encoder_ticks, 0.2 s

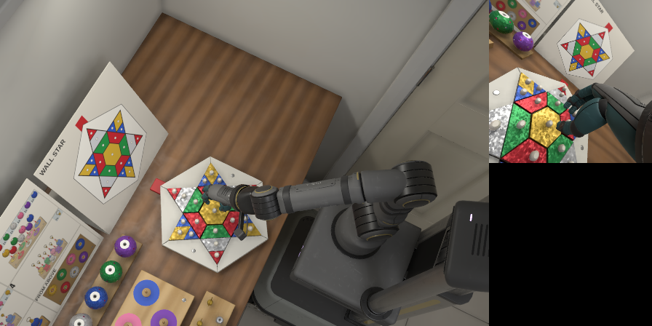R joints -33 -6 -3 120 -37 39 62, 437 152 89, 4 1 -100, 99 -14 4, 24, tips 13 21 105, 20 58 106, 5 58 105. Torso joints 383. Base. Camera 324 559 1461, 7 -37 -93, -90 -43 11
1678,1976,2019,3417,1622,2492,2759,24,13,21,105,20,58,106,5,58,105,383,0,0,2048

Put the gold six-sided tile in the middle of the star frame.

1686,1916,1980,3344,1722,2590,2595,25,13,21,105,20,58,106,5,57,105,383,0,0,2048
